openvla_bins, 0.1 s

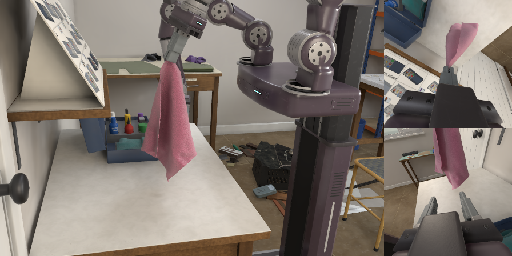R -53 -30 1249, 1 59 -80, -100 -6 -6, 57. L -54 -186 969, -43 86 28, 52 49 -70, 2. Base. Camera 574, 3 -94 -35

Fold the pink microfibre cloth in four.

130 130 126 123 130 126 154 128 128 128 121 137 131 2 128 128 128
